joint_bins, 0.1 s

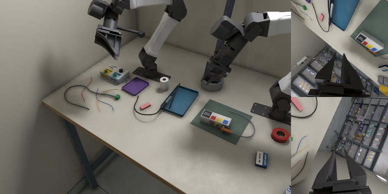R joints -43 -35 122 57 34 17, 286 -306 242, 81 39 -45, 19 54 82, 27. L joints 69 -22 118 50 113 75, 195 30 174, 56 -34 -76, -8 88 -46, 21. Camera 899 257 740, -61 -44 -66, -53 84 -7

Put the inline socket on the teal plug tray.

done
